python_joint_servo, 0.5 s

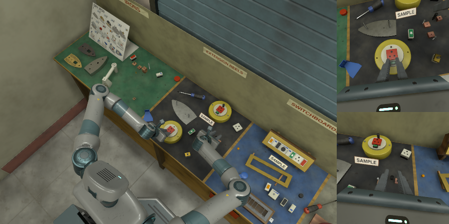R joints 75 17 -103 92 -152 69 92, 745 -14 64, 69 4 -72, 5 -100 0, 32. L joints 73 50 -104 132 -148 77 93, 541 223 64, 51 0 -86, -1 -100 0, 21. Torso joints 770. Camera 105 -363 1657, 30 38 -88, 71 -70 -6
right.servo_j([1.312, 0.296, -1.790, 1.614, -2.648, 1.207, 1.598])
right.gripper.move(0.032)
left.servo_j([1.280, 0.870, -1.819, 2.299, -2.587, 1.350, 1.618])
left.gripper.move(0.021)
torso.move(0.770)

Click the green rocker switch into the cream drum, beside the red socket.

right.servo_j([1.313, 0.295, -1.789, 1.614, -2.646, 1.207, 1.597])
left.servo_j([1.281, 0.870, -1.815, 2.297, -2.576, 1.351, 1.611])
left.gripper.move(0.000)
